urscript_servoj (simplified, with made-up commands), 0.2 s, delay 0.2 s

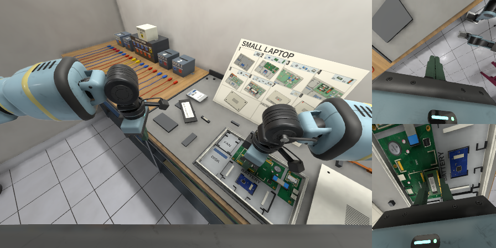R joints 114 54 -96 128 -99 84 28, 395 -219 37, 0 -1 -100, -73 68 -1, 29. L joints 121 38 -93 112 91 -88 -16, 464 146 95, 0 0 -100, -100 0 0, 0. Torso joints 376. Base. Head 0 50. Camera 202 0 474, 64 0 -77, 0 -100 0
right: servoj([1.9886, 0.9443, -1.6818, 2.2416, -1.7311, 1.4687, 0.4872])
right: rq_move(187)
left: servoj([2.1138, 0.6609, -1.6217, 1.9568, 1.5796, -1.5338, -0.2732])
left: rq_move(255)
set_torso([0.376])
set_base([0.000, 0.000, 0.0000])
set_head([0.0006, 0.8716])

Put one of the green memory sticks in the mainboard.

right: servoj([1.9756, 0.9425, -1.6878, 2.2364, -1.7472, 1.4598, 0.4856])
right: rq_move(196)
left: servoj([2.1135, 0.6601, -1.6219, 1.9552, 1.5797, -1.5337, -0.2742])
left: rq_move(243)
set_base([0.000, 0.000, 0.0002])
